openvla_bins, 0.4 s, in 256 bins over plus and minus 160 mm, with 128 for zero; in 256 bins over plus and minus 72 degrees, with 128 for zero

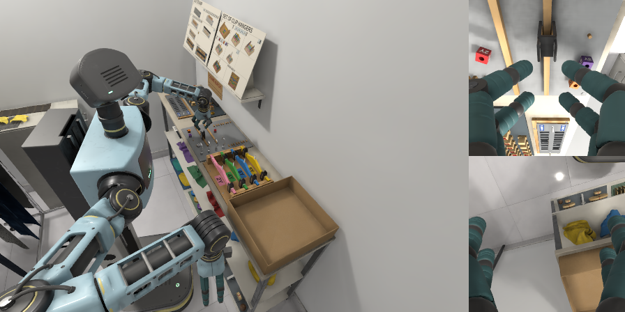R -67 320 623, -7 74 67, -20 -67 71, 112, tips 19 -66 131, 19 66 131, -19 66 131, -19 -66 131. L -194 -181 1345, -19 55 81, -88 27 -39, 26, tips 19 22 131, 19 -21 131, -19 -21 131, -19 21 131. Base. Camera 874, 7 -74 -67

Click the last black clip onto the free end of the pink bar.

128 128 128 128 128 128 255 128 128 128 128 128 128 128 128 128 128 128 128 128 132 131 128 128 128 62 128 128 128 128 128 128 128 128 128 128 128 128 128 128 128
